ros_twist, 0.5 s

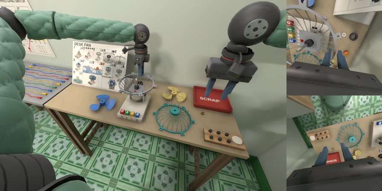R 519 -92 248, 1 0 -100, -8 100 -1, 42. L 708 263 160, 0 0 -100, 100 9 0, 20. Camera 140 31 509, 71 27 -65, 36 -93 0

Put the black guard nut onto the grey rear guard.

right_twist: {linear: {x: 0.124, y: 0.174, z: -0.002}, angular: {x: 0.00, y: -0.01, z: -0.13}}
right_gripper: {position: 0.057}
left_twist: {linear: {x: -0.083, y: 0.114, z: 0.106}, angular: {x: 0.00, y: 0.00, z: 0.00}}
left_gripper: {position: 0.020}
